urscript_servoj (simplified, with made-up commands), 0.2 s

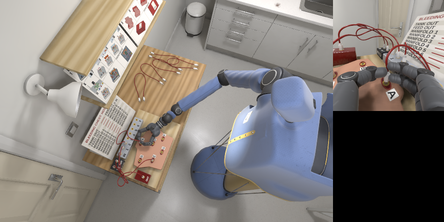R joints 24 29 -63 96 -6 -1 124, 720 153 901, 49 85 -21, 87 -49 1, 0, tips 0 -14 159, 15 6 160, -15 11 161. Torso joints 915. Base. Camera 389 439 2438, 14 -35 -93, -93 -37 0
servoj([0.4238, 0.5148, -1.1031, 1.6686, -0.1031, -0.0231, 2.1555])
rq_move(255)
set_thumb([0.000, -0.014, 0.159])
set_index([0.015, 0.006, 0.160])
set_middle([-0.015, 0.011, 0.161])
set_torso([0.915])
set_base([0.000, 0.000, 0.0000])

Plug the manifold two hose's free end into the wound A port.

servoj([0.4238, 0.5088, -1.1041, 1.6604, -0.1026, -0.0226, 2.1524])
set_thumb([0.000, -0.001, 0.151])
set_index([0.015, -0.003, 0.155])
set_middle([-0.015, -0.002, 0.154])
set_base([0.000, 0.000, -0.0001])
